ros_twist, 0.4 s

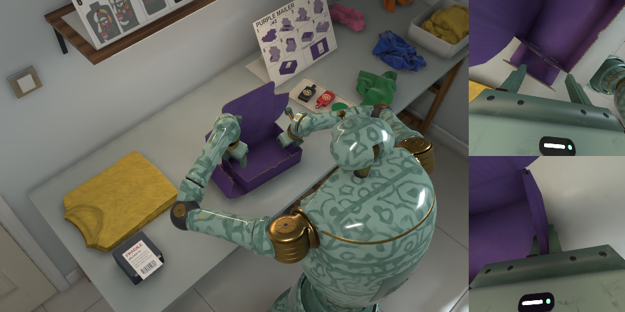R 529 -122 24, 38 0 -92, 1 -100 0, 8. L 496 146 157, 8 -16 -98, -92 -39 -1, 78. Base. Camera -279 664 1422, 50 -34 -80, -56 -83 0

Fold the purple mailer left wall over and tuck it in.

right_twist: {linear: {x: 0.000, y: 0.000, z: 0.000}, angular: {x: 0.00, y: 0.00, z: 0.00}}
right_gripper: {position: 0.000}
left_twist: {linear: {x: -0.008, y: 0.058, z: 0.011}, angular: {x: -0.59, y: 0.06, z: 0.98}}
left_gripper: {position: 0.078}
cmd_vel: {linear: {x: 0.000, y: 0.000}, angular: {z: 0.000}}
